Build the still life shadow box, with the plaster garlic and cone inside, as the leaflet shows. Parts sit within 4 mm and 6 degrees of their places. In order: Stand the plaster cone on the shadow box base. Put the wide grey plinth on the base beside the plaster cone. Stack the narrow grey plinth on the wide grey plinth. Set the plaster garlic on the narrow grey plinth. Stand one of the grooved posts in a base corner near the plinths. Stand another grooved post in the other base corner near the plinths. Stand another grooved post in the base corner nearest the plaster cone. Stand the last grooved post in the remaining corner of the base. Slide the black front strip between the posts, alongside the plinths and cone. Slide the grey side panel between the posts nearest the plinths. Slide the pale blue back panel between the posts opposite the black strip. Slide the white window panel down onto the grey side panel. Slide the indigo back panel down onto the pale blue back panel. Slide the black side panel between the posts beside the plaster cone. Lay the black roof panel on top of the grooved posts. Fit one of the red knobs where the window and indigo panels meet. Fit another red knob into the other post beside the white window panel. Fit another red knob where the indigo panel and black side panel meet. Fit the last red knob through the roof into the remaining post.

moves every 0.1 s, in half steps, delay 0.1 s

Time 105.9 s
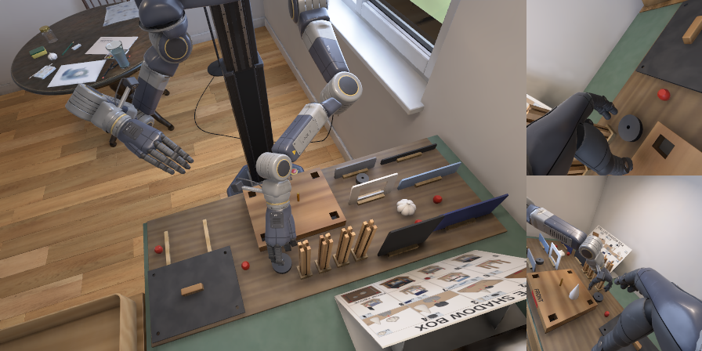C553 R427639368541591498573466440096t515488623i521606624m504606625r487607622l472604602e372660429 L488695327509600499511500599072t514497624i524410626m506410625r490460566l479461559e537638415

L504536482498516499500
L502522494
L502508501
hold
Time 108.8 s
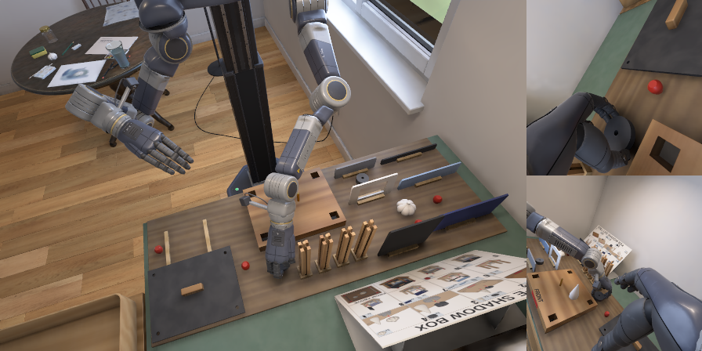C553 R427639368541591498573466440096t515488623i521606624m504606625r487607622l472604602e372660429 L487704322510599497524500597051t516486624i524419625m506420625r490460560l479461554e531640415

L450424553500492500500
L453422561500492500500
L474422567502492501500r499499499l500499499
L504424575502490501500
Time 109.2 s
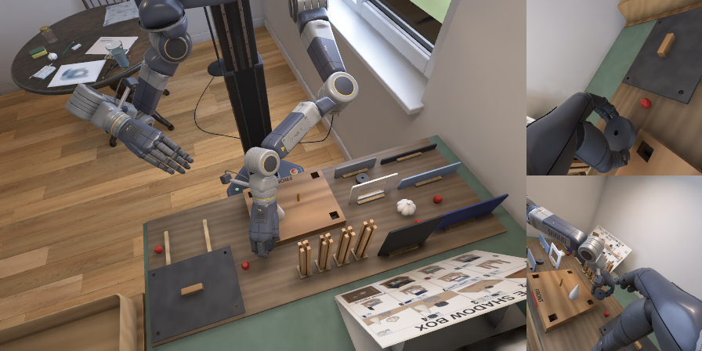C553 R427639368541591498573466440096t515488623i521606624m504606625r487607622l472604602e372660430 L477689332510599497518501598051t516485624i524419625m506420625r490459557l479460552e535637414

L530430577502490501500e553492511
L549438576502492501500r500499499l500499499e562492517
L562448574503492499500e563498526
L571456573503492499500e565504533
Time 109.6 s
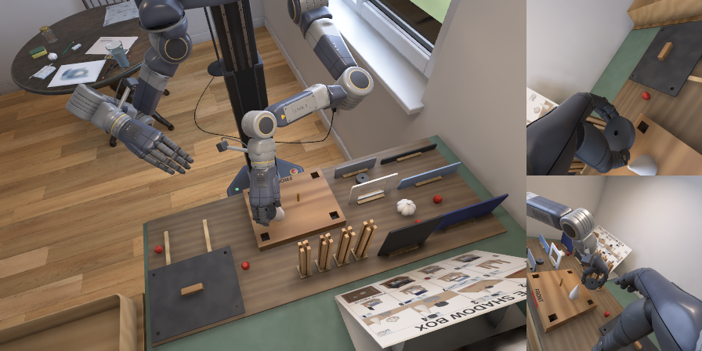C553 R427639368541591498573466440096t515488623i521606624m504606625r487607622l472604602e372660429 L482673348510599498512501599051t516485624i524419625m506420625r490458557l478459552e547636417

L574478572503492499500e564514543
L574510570502490501500e558526554
L562544557502490501500e548538559
L540576538503492499500e527546555
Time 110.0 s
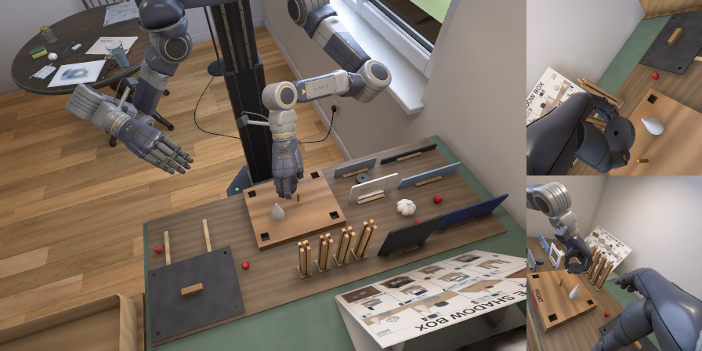C553 R427638368541591498573466440096t515488623i521606624m504606625r487607622l472604602e372660429 L498669364510599499505501600051t516485624i524419625m506420625r490458556l478458551e561640427

L521582521501494498500e508542542
L510570509501494498500e499532529
L503544505e498518514
L501518503
